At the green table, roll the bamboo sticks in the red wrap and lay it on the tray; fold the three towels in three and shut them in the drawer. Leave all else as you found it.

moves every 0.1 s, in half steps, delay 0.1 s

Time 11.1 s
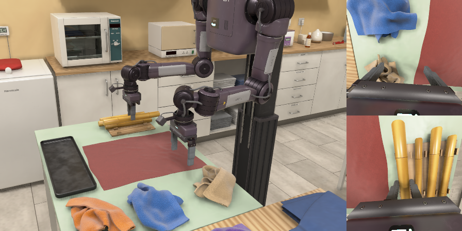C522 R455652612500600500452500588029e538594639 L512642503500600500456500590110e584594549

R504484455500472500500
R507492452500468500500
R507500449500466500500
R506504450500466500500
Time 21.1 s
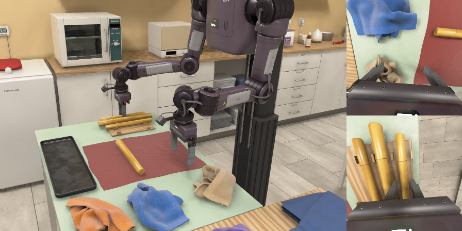C522 R439664646501600500456500590035e524593649 L512642503500600500456500590110e584594549

hold
hold
hold
R503498500500500500496
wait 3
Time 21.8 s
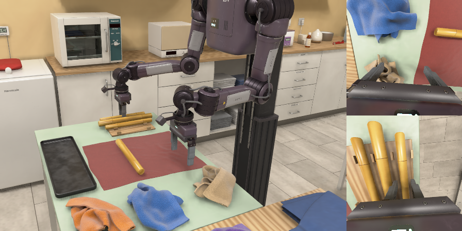C522 R439664646500600500456500590035e524593650 L512642503500600500456500590110e584594549

hold
R501498499500500500496
hold
R501498501501500501496
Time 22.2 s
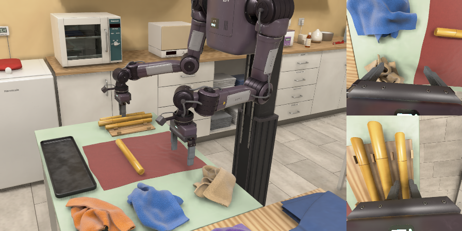C522 R439664646501600500456500590027e524593650 L512642503500600500456500590110e584594549

hold
R503498500500500500496
hold
R501498499500500500496
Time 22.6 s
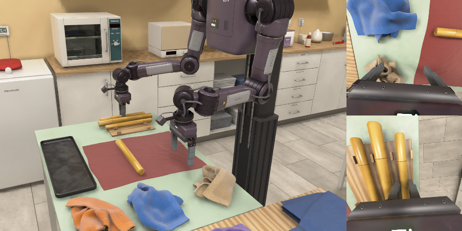C522 R439664646500600500456500590023e524593650 L512642503500600500456500590110e584594549

hold
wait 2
Re504500493
hold
Re508502486
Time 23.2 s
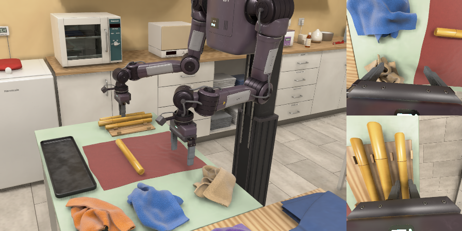C522 R439664646500600500456500590023e525593649 L512642503500600500456500590110e584594549

R503496500
R504482498
R503460500
R503448500
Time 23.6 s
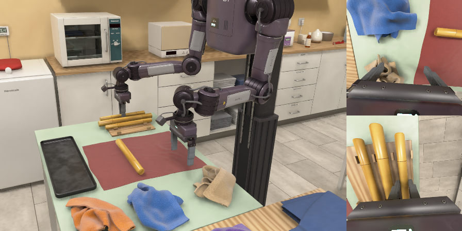C522 R439662646500600500456500590023e527593647 L512642503500600500456500590110e584594549

R503446497
R509456479500492500500
R518472451500480500500
R525480438500474500500
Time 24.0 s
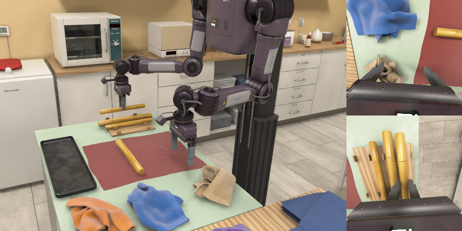C522 R440652643500600500452500587023e528594642 L512642503500600500456500590110e584594549

R526482434500472500500
R526488431500470500500
R528498430500466500500
R526502429499466499500
